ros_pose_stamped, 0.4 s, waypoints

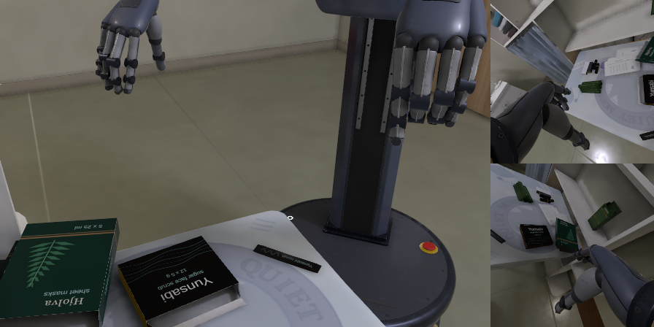R 377 -345 835, 0 0 -100, 100 0 0, 96, tips 15 -12 123, 21 106 124, 4 106 125, -13 107 122, -28 104 102. L 559 82 907, 0 0 -100, -100 0 0, 81, tips 15 12 123, 17 -106 124, 4 -62 110, -12 -64 115, -26 -79 109. Camera 1042 89 1104, -81 -31 -50, -35 94 0
right_pose: {position: {x: 0.3769, y: -0.3455, z: 0.8346}, orientation: {x: -0.707, y: -0.707, z: 0.000, w: 0.000}}
right_gripper: {position: 0.0960}
right_thumb: {thumb_x: 0.0149, thumb_y: -0.0120, thumb_z: 0.1231}
right_index: {index_x: 0.0211, index_y: 0.1056, index_z: 0.1243}
right_middle: {middle_x: 0.0039, middle_y: 0.1063, middle_z: 0.1253}
right_ring: {ring_x: -0.0126, ring_y: 0.1067, ring_z: 0.1216}
right_little: {little_x: -0.0282, little_y: 0.1043, little_z: 0.1022}
left_pose: {position: {x: 0.5588, y: 0.0820, z: 0.9074}, orientation: {x: 0.707, y: -0.707, z: 0.000, w: 0.000}}
left_gripper: {position: 0.0810}
left_thumb: {thumb_x: 0.0151, thumb_y: 0.0120, thumb_z: 0.1231}
left_index: {index_x: 0.0175, index_y: -0.1056, index_z: 0.1240}
left_middle: {middle_x: 0.0043, middle_y: -0.0624, middle_z: 0.1103}
left_ring: {ring_x: -0.0123, ring_y: -0.0644, ring_z: 0.1145}
left_little: {little_x: -0.0259, little_y: -0.0785, little_z: 0.1088}

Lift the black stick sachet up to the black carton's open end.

left_gripper: {position: 0.0717}
left_index: {index_x: 0.0157, index_y: -0.1057, index_z: 0.1242}
left_middle: {middle_x: 0.0067, middle_y: -0.0433, middle_z: 0.0749}
left_ring: {ring_x: -0.0103, ring_y: -0.0393, ring_z: 0.0675}
left_little: {little_x: -0.0206, little_y: -0.0382, little_z: 0.0623}
